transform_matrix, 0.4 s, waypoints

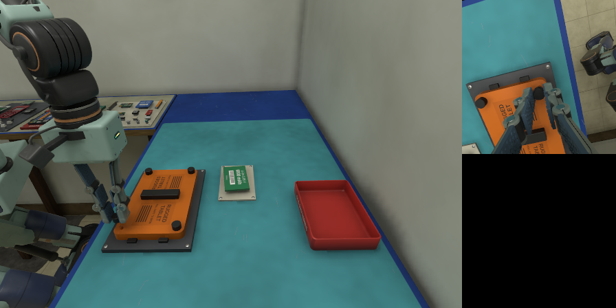R 358 -333 74, 1 -1 -100, -92 39 -1, 17. Base. Camera 434 -750 400, 30 80 -52, 93 -38 -4
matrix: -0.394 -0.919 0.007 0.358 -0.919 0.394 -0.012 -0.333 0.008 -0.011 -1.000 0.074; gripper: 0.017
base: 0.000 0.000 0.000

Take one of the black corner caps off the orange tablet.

matrix: -0.399 -0.917 0.007 0.337 -0.917 0.399 -0.009 -0.380 0.006 -0.010 -1.000 0.054; gripper: 0.006
